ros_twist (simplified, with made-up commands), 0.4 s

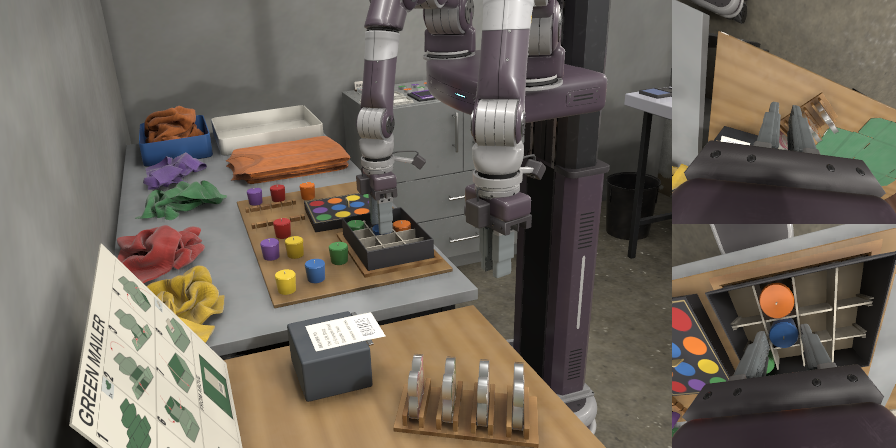R 357 108 62, 0 0 -100, 0 100 0, 46. L 315 543 158, 0 1 -100, -20 98 1, 16. Base. Camera 746 1337 634, -21 -89 -40, -96 26 -8

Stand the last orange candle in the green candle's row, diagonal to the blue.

right_twist: {linear: {x: 0.031, y: -0.129, z: 0.061}, angular: {x: 0.00, y: 0.00, z: 0.00}}
right_gripper: {position: 0.046}
left_twist: {linear: {x: 0.000, y: 0.000, z: 0.000}, angular: {x: 0.00, y: 0.00, z: 0.00}}
left_gripper: {position: 0.016}
cmd_vel: {linear: {x: 0.000, y: 0.000}, angular: {z: 0.000}}
